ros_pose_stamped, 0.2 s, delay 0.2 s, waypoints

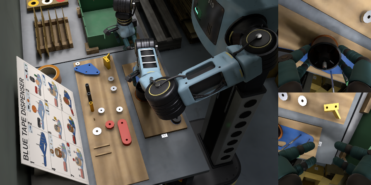R 334 -243 108, 0 0 -100, 26 -97 0, 36, tips 19 -26 110, 19 26 110, -19 25 110, -19 -25 110. L 305 -41 59, 0 0 -100, 43 -90 0, 60, tips 19 37 130, 19 -38 131, -19 -38 131, -19 38 131. Base. Camera 525 728 1063, -15 -59 -79, -97 26 -1
right_pose: {position: {x: 0.3337, y: -0.2428, z: 0.1081}, orientation: {x: -0.991, y: -0.130, z: 0.001, w: 0.000}}
right_gripper: {position: 0.0357}
right_thumb: {thumb_x: 0.0186, thumb_y: -0.0257, thumb_z: 0.1100}
right_index: {index_x: 0.0186, index_y: 0.0262, index_z: 0.1105}
right_middle: {middle_x: -0.0186, middle_y: 0.0251, middle_z: 0.1097}
right_ring: {ring_x: -0.0186, ring_y: -0.0253, ring_z: 0.1099}
left_pose: {position: {x: 0.3053, y: -0.0413, z: 0.0591}, orientation: {x: 0.976, y: 0.219, z: -0.002, w: 0.001}}
left_gripper: {position: 0.0596}
left_thumb: {thumb_x: 0.0190, thumb_y: 0.0374, thumb_z: 0.1304}
left_index: {index_x: 0.0186, index_y: -0.0384, index_z: 0.1310}
left_middle: {middle_x: -0.0186, middle_y: -0.0385, middle_z: 0.1309}
left_ring: {ring_x: -0.0186, ring_y: 0.0376, ring_z: 0.1308}
base: {forward: 0.0000, left: 0.0000, turn_left: 0.000}

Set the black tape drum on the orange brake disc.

right_pose: {position: {x: 0.3330, y: -0.2431, z: 0.1072}, orientation: {x: -0.991, y: -0.130, z: 0.001, w: 0.000}}
right_gripper: {position: 0.0353}
right_thumb: {thumb_x: 0.0186, thumb_y: -0.0265, thumb_z: 0.1106}
right_index: {index_x: 0.0186, index_y: 0.0264, index_z: 0.1109}
right_middle: {middle_x: -0.0186, middle_y: 0.0248, middle_z: 0.1094}
right_ring: {ring_x: -0.0186, ring_y: -0.0256, ring_z: 0.1100}
left_pose: {position: {x: 0.3055, y: -0.0416, z: 0.0592}, orientation: {x: 0.976, y: 0.219, z: 0.000, w: 0.002}}
left_gripper: {position: 0.0753}
left_thumb: {thumb_x: 0.0191, thumb_y: 0.0458, thumb_z: 0.1304}
left_index: {index_x: 0.0186, index_y: -0.0459, index_z: 0.1310}
left_middle: {middle_x: -0.0186, middle_y: -0.0459, middle_z: 0.1309}
left_ring: {ring_x: -0.0186, ring_y: 0.0450, ring_z: 0.1309}
base: {forward: 0.0002, left: -0.0008, turn_left: 0.000}
